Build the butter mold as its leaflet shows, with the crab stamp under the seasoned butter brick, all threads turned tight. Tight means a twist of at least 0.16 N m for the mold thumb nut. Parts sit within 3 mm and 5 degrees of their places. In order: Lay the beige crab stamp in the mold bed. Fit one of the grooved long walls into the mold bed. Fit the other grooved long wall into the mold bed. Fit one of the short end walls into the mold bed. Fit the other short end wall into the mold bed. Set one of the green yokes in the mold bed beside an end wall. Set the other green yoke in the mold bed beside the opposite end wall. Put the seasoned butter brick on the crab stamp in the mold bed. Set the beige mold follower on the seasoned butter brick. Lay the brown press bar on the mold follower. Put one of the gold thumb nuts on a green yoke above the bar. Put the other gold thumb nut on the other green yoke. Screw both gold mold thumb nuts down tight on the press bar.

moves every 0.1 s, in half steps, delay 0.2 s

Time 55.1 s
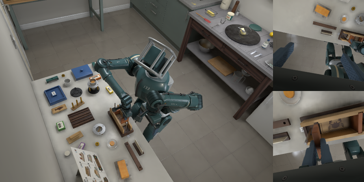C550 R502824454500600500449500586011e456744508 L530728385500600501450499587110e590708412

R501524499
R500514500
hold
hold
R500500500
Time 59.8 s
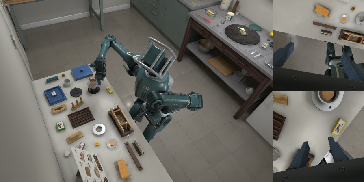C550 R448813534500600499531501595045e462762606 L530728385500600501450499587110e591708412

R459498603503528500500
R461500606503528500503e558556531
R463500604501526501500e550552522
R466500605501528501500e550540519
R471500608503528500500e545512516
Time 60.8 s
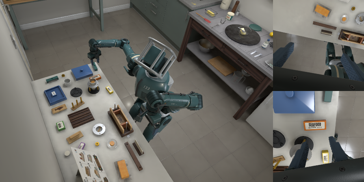C550 R429813590500600500574500567048e491782624 L530728385500600501450499587110e590708412

R474514599501526501500
R476530592501524501500
R479552578501520499500
R485570560501516499500
R487582536501510501500
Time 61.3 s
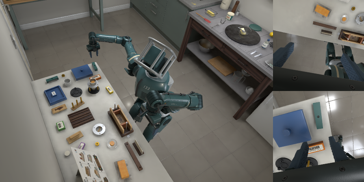C550 R423818617500600499588500548048e496776625 L530728385500600501450499587110e591708412

R493586520e500504500
R497586508e496506498
R500582503e493504498
R500550500e496502498
R501518499
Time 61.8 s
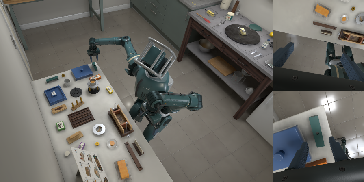C550 R421840625500600500591500542048e496777625 L530728385500600501450499587110e590708412

hold
hold
R497526500500502500497
R496554498500502500491
R499560499
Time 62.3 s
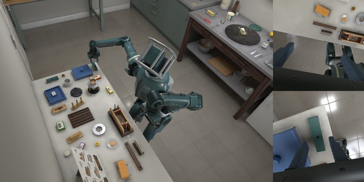C550 R421845624500600500591500542048e495777625 L530728385500600501450499587110e590708412

R499546499
R500526500
hold
hold
R500498500500500500476
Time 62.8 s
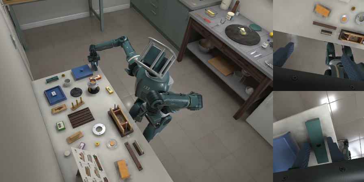C550 R420857624500600500591500541039e491776624 L530728385500600501450499587110e590708412

hold
hold
hold
hold
hold
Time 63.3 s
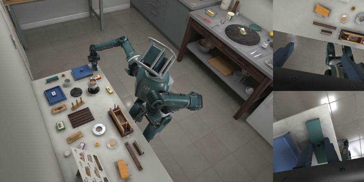C550 R420856624500600500591500541027e491776624 L530728385500600501450499587110e590708412

R500464500
R500426500e522504507
R500408500e521508505
R499408499
R499410499
R500416500
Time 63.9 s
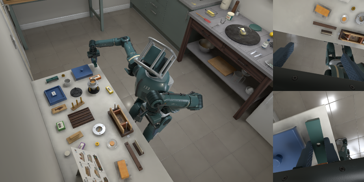C550 R420841624500600500591500541027e495777625 L530728385500600501450499587110e591708412

R500446500
hold
hold
hold
hold
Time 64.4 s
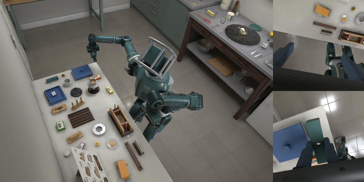C550 R420827624500600500591500542027e496776625 L530728385500600501450499587110e591707412

hold
B500498502
B499493509
B498487520
B497480530
B496474538
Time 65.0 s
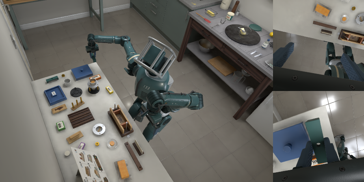C550 R418827623500600500590500543027e494776626 L531728386500600501449499586110e591707413

B496469545
B496467549
B496466550
B496467549
B496469547
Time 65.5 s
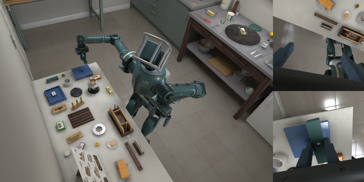C550 R395827614500600500582500557027e471776628 L544728399500600501436499577110e599707433

B496472542
B497476534
B498483525
B499490515
hold
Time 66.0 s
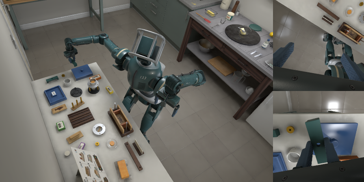C550 R373827603500600500573500569027e446776628 L554728412500600501425499566110e603707456

hold
hold
hold
hold
R512462481500496500500
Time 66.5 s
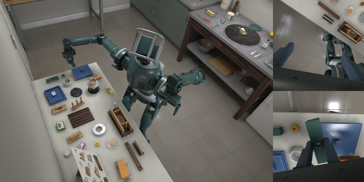C550 R371827601500600500571500570027e442776627 L555728413500600501424499565110e604707459

R527430459500492500500
R545438437500486500500
R556464422500482500500e500502500
R561484412499480499500e499506499
R565494408499478499500e492502494
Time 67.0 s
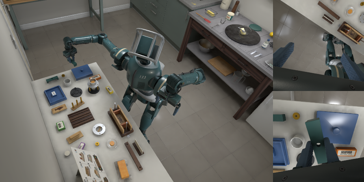C550 R378816591499600500566500575027e442775628 L555728414500600501424499565110e604707459

R565498408499480499500e486496491
R565500408499480499500e481500485
R565500408499480499500
R564500409499480499500
R566502410499478499500
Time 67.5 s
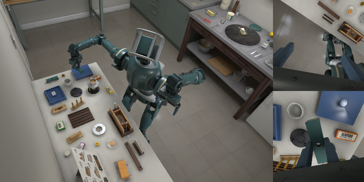C550 R396814567499600500550500586027e440776626 L555728414500600501424499565110e604707459

R564500409499478499500
R565500411500480500500
R568500411500480500500
R569500413499480499500
R568498414499480499500
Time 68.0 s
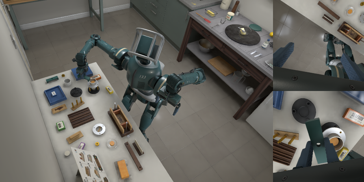C550 R413815543499600501533500595027e429772617 L555728414500600501424499565110e604707459

R569500413499478499500
R570500414499478499500
R570500417499480499500e458480395
R572500418500480500500e464476389
R574498418500480500500
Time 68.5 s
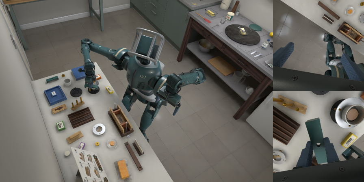C550 R432815519500600500513500599027e414768594 L555728414500600501424499565110e604707459

R574498418499480499500
R574500418499480499500
R576500420497480500500
R577500421499480501500e515482380
R577500421500478500500
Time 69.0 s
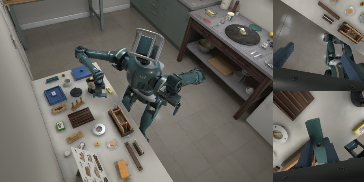C550 R452814497500600500495500600027e408763561 L555728414500600501424499565110e604707459

R577500424499478499500
R579500423499480499500
R579500423499480501500
R580500424499480501500
R580500424499480499500
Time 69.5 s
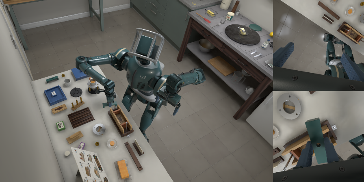C550 R474814476500600500476500597027e416761529 L555728414500600501424500565110e604707459

R579500423499478499500e573494417
R577502424499480499500
R577506427497480500500
R570518434499482501500
R556526443499484501500
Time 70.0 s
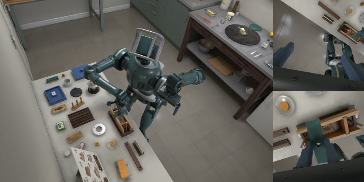C550 R496815456500600500458500591027e435760505 L555728414500600501424500565110e604707459

R531518466
R509506489
R499500499499500499500
R497500500
R499502501
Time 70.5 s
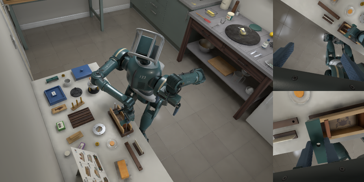C550 R506819447500600500450500586027e449763495 L555728414500600501424499565110e604707459

R500508503
R500516503
R499520501
R500522500
R500524500
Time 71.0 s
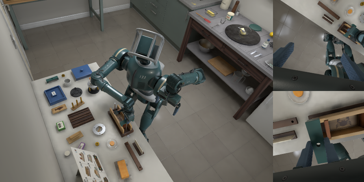C550 R506821447500600500450500586027e448764496 L555728414500600501424499565110e604707459

R501522501
R500512500
R500504500
hold
hold
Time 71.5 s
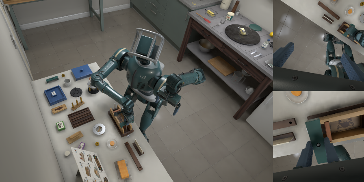C550 R506826447500600500450500586027e448766495 L555728414500600501424499565110e604707459

R500504500
R500510500
R501518499501500499500
R501528499
R500540500
R499548501
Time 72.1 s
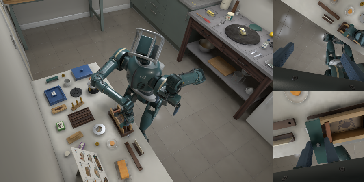C550 R506828447500600500450500586027e448767495 L555728414500600501424499565110e604707459

R500542500
R500532500
R500516500
hold
hold
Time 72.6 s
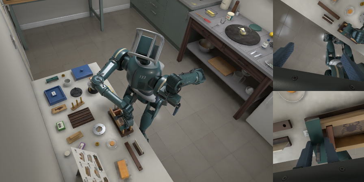C550 R506839447500600500450500586027e449773495 L555728414500600501424499565110e604707459

R500500500500498500510
R500500500500498500508
hold
hold
hold
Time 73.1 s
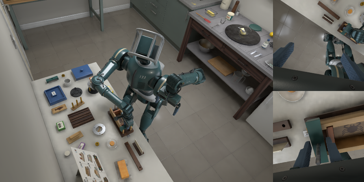C550 R506839447500600500449500586035e449773495 L555728414500600501424499565110e604707459

hold
R499452501500502500500
R493408504500504500500
R475402517500514500500
R453426535501524499500
R437458547503532497500
R427484553502538496503
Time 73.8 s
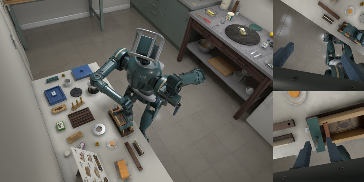C550 R504825449500600500453500588035e446766497 L555728414500600501424499565110e604707459

R427498556502538496500
R427500556503538497500
R427500556501540499500
R425500555500540497500
R425500555500538497500
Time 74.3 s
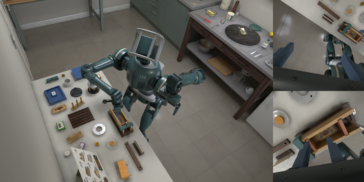C550 R485819462504600500485500599038e427763513 L555728414500600501424499565110e604707459

R425502555502538496500
R425502555502538496500
R425500555500538497500e468500592
R425498555500538497500e475498594
R427500553500538497503e482502593
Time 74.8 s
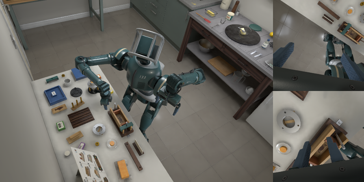C550 R464819477507600498521500598038e413764536 L555728414500600501424499565110e604707459

R427500553500538497500
R424500553499538499500
R425500555499538499500
R425500555499538499500
R425500552499538499500
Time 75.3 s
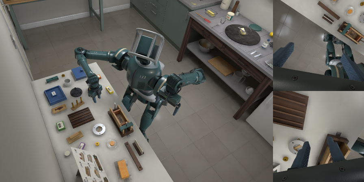C550 R444819492508599494554500584041e408766563 L555728414500600501424499565110e604707459

R424500553499540499500
R424500553499538499500
R424500553499538499500
R424500553499538499500
R424500553497540500503
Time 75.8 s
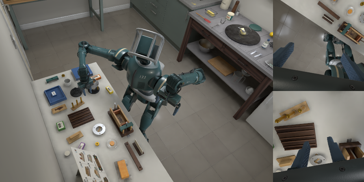C550 R424819506508599490581500559041e411769586 L555728414500600501424499565110e604707459

R424500553497540500500
R423500555497538500500
R423502555497538500500
R424502553497538500500
R424500553497538500500
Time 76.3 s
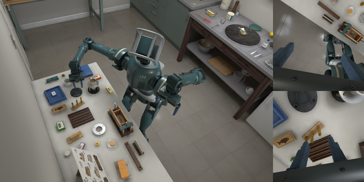C550 R403819521504599485597500526044e418771602 L555728414500600501424499565110e604707459

R424500553499538501500
R423500555499538501500
R423500555497538503500
R423500555497540503500
R423500555499540501503
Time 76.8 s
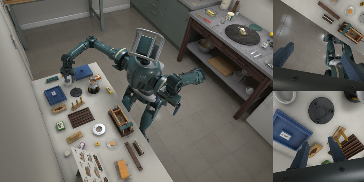C550 R382819535499598482600500490044e422771609 L555728414500600501424499565110e604707459

R423500555499538501500
R423500555497538503500
R423500555497538503500
R423500555497538503500
R423500555498538504500
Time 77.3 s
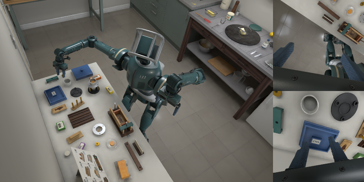C550 R361819550491598481589500455047e423772610 L555728414500600501424499565110e604707459

R422504557498538504500
R424520556498538504500e480494469 Le499500499
R428540552500536503500
R442558540500528503500
R462580529500520503500
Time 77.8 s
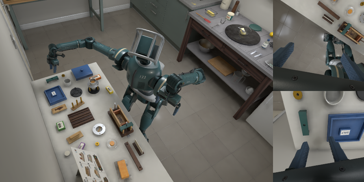C550 R340821565483597483568499427047e419771604 L555728414500600501424499565110e604707459

R478590517
R491586508501504501500
R499554501
R500518500
R500500500499500501500
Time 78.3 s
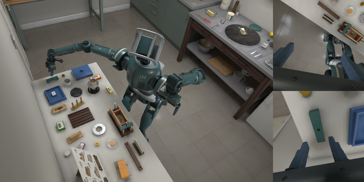C550 R330841572479597486555500417047e415775595 L555728414500600501424499565110e604707459

hold
hold
R500528494
R502556493500500500492
R500560494
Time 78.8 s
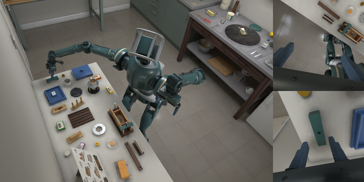C550 R330844572478597486555500416047e415776595 L555728414500600501424499565110e604707459

R500548500
R500526500
R500508500
hold
R500500500500500500476
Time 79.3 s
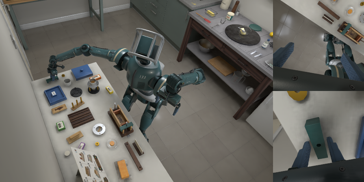C550 R330856571478597485555500416039e413780591 L555728414500600501424499565110e604707459

hold
hold
hold
hold
hold
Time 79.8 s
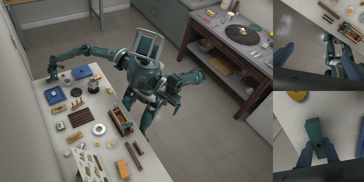C550 R330856571478596485555500416027e413780591 L555728414500600501424499565110e604707459

R500454500
R500406500
R501386499
R503386494
R511394485
R523400471
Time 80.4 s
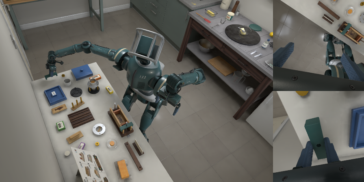C550 R331840571478596485555500416027e415775596 L555728414500600501424499565110e604707459

R539418451
R553438430
R562466419
R568486414499502499500
R572496413
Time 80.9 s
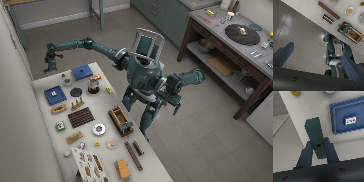C550 R339816561478596486555500416027e418770602 L555728414500600501424499565110e604707459

R572500413
R572502413
R572502413e491492481
R575502416e488490475
R576500417e486490470
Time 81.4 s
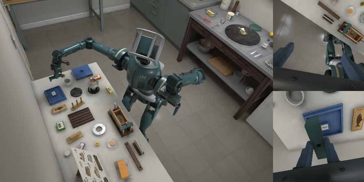C550 R357814538478596486554500416027e418770602 L555728414500600501424499565110e604707459

R581500423500502500500
R585498427
R589500432
R592500438
R596500442499502499500
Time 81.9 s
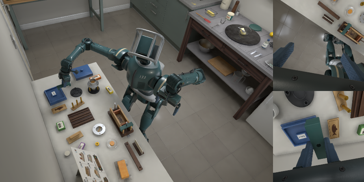C550 R379814517477596486553501415027e415768595 L555728414500600501424499565110e604707459

R597500446e486486458
R601500454
R604498459
R606500465
R609500471
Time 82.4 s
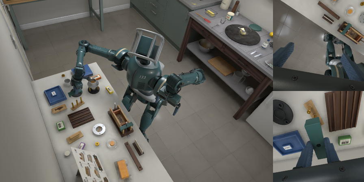C550 R405814502477596486552500415027e411766584 L555728414500600501424499565110e603708459

R609500477500502497500
R610500481e495480429
R610500484
R610500487499500499500
R612500487497500497500
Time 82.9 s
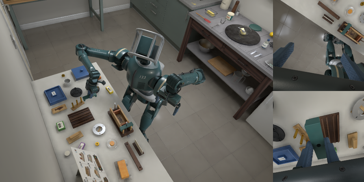C550 R434814494478597487552500414027e408762566 L555728414500600501424499565110e604708459

R610500487499500496500
R610502487499500496500e529480395
R607506486e539480391
R598516489500502500500e549490390
R582526492503502503500e553500400
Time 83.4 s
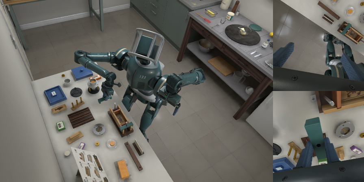C550 R464814491480597485552498414027e413758540 L555728414500600501424500565110e604707459

R547520495503502503500
hold
hold
hold
R500508500
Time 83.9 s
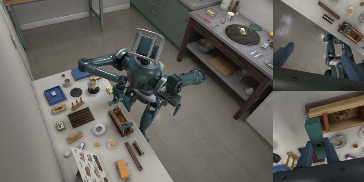C550 R481818489478597487551500414027e423757520 L555728413500600501424499565110e604708459

R500518500
R500524500
R500524500
R500524500
R500522500
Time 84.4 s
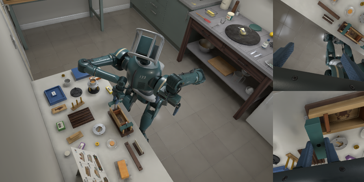C550 R481821489478597487550500414027e423759520 L555728414500600501424499565110e604708459

R500514500
hold
hold
hold
R500510500
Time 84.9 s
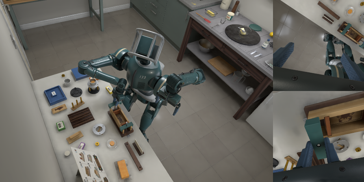C550 R481826489478597487551500414027e422761519 L555728414500600501424499565110e604708459

R500524500
R500540500
R500552500
R500550500
R500538500499500501500
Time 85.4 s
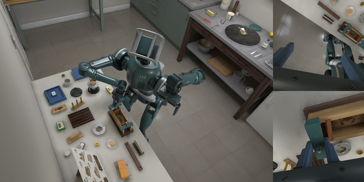C550 R481832489478597487550500414027e423764518 L555728414500600501424499565110e604708459

R500520500
R500508500
hold
hold
R500500500500500500510
R500500500500500500508
